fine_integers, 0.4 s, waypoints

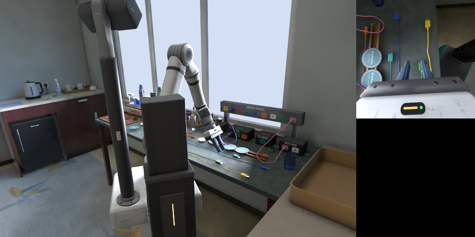R 210 -352 81, -43 -31 -85, -57 82 0, 29. Base. Camera -815 88 615, 93 -19 -30, -22 -97 -6
20970,-35168,8138,7771,-24801,2289,2949,0,0,0

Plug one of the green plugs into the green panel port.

20773,-33383,6806,6974,-25004,2044,2949,-12,0,0
